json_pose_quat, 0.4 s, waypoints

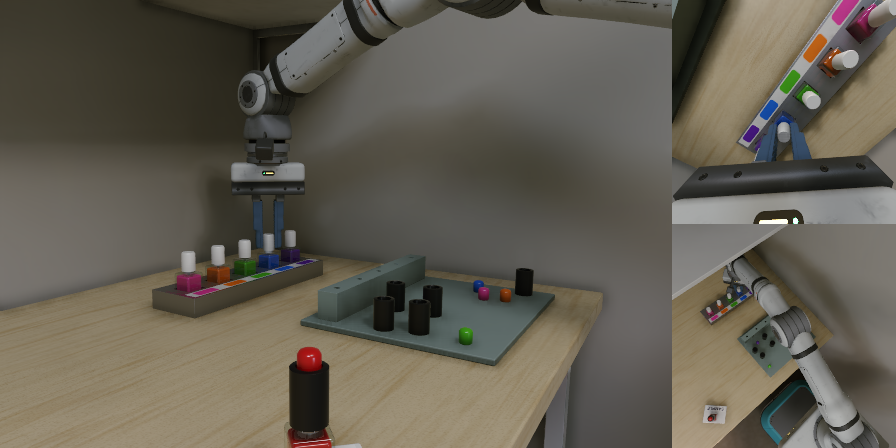R 784 -138 69, 0 0 -100, 77 64 0, 17. Camera 239 583 225, 50 -85 -14, -86 -51 1
{"arm": {"position": [0.784, -0.138, 0.069], "rotation": [0.001, -0.424, -0.906, 0.002], "gripper": 0.017}}

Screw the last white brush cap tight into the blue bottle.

{"arm": {"position": [0.785, -0.138, 0.065], "rotation": [0.001, -0.773, -0.634, 0.002], "gripper": 0.014}}
